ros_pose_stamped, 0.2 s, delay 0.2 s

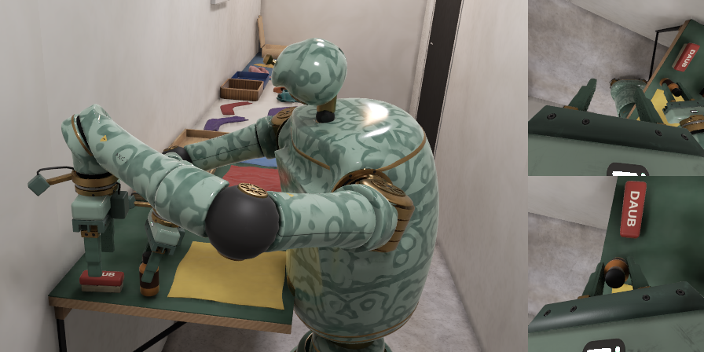R 476 -26 61, 35 4 -94, 10 -100 -1, 38. L 550 177 218, -1 -1 -100, -22 -98 1, 67. Base. Camera 494 976 674, -24 -90 -36, -97 23 6
right_pose: {position: {x: 0.4760, y: -0.0263, z: 0.0612}, orientation: {x: -0.983, y: -0.048, z: -0.179, w: 0.013}}
right_gripper: {position: 0.0383}
left_pose: {position: {x: 0.5503, y: 0.1767, z: 0.2179}, orientation: {x: 0.994, y: -0.110, z: -0.004, w: 0.004}}
left_gripper: {position: 0.0670}
base: {forward: 0.0000, left: 0.0000, turn_left: 0.000}

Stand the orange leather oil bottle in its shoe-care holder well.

right_pose: {position: {x: 0.4737, y: -0.0333, z: 0.1134}, orientation: {x: -0.983, y: -0.048, z: -0.179, w: 0.012}}
right_gripper: {position: 0.0360}
left_pose: {position: {x: 0.5500, y: 0.1766, z: 0.2181}, orientation: {x: 0.994, y: -0.110, z: -0.004, w: 0.004}}
